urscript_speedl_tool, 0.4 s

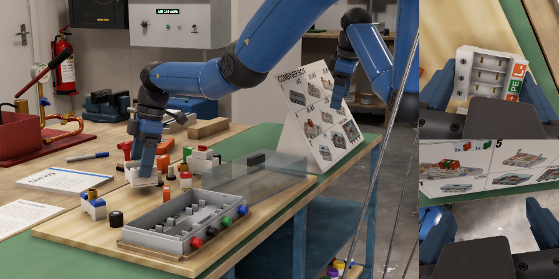R 364 301 1653, -9 95 30, 40 -24 88, 94. L -175 419 1387, -21 97 -8, -35 0 94, 81. Base. Camera 498, 0 25 97, 100 1 0

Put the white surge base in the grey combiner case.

speedl(in_tool([0.255, -0.041, -0.183, -0.17, 0.63, 0.12]), a=5) # right
rq_move(103) # right
speedl(in_tool([0.001, -0.111, -0.104, -0.10, -0.16, 1.03]), a=5) # left
rq_move(61) # left
set_base([0.000, 0.000, 0.000])
